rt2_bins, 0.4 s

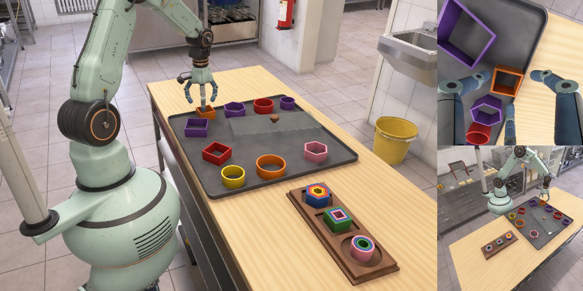R 79 -495 69, 0 1 -100, 78 -62 0, 79, tips 0 -47 146, 41 24 146, -41 24 146. Base. Camera -839 340 705, 58 -59 -56, -72 -70 -1

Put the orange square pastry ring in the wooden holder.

0 129 128 123 128 128 128 113 128 128 128 128 128 128 128 128 128 128 128 128
